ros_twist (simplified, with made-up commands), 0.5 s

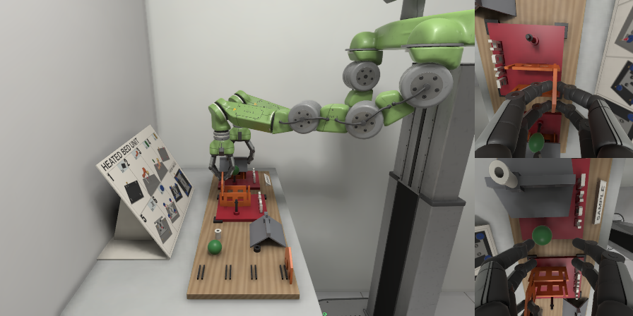R 558 -234 156, 0 0 -100, -100 3 0, 59, tips 18 -38 147, 18 37 147, -18 38 147, -18 -38 147. L 630 -76 146, 0 1 -100, 100 -2 0, 1, tips 18 9 145, 18 -8 146, -18 -8 146, -18 8 146. Base. Camera 596 977 582, -2 -94 -33, -100 2 -1

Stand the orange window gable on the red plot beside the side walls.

right_twist: {linear: {x: 0.000, y: 0.000, z: 0.000}, angular: {x: 0.00, y: 0.00, z: 0.00}}
right_gripper: {position: 0.060}
right_thumb: {thumb_x: 0.000, thumb_y: 0.000, thumb_z: 0.000}
right_index: {index_x: 0.000, index_y: 0.000, index_z: 0.000}
right_middle: {middle_x: 0.000, middle_y: 0.000, middle_z: 0.000}
right_ring: {ring_x: 0.000, ring_y: 0.000, ring_z: 0.000}
left_twist: {linear: {x: 0.000, y: 0.001, z: -0.026}, angular: {x: 0.00, y: 0.00, z: 0.00}}
left_gripper: {position: 0.000}
left_thumb: {thumb_x: 0.000, thumb_y: 0.000, thumb_z: 0.000}
left_index: {index_x: 0.000, index_y: 0.000, index_z: 0.000}
left_middle: {middle_x: 0.000, middle_y: 0.000, middle_z: 0.000}
left_ring: {ring_x: 0.000, ring_y: 0.000, ring_z: 0.000}
cmd_vel: {linear: {x: 0.000, y: 0.000}, angular: {z: 0.000}}
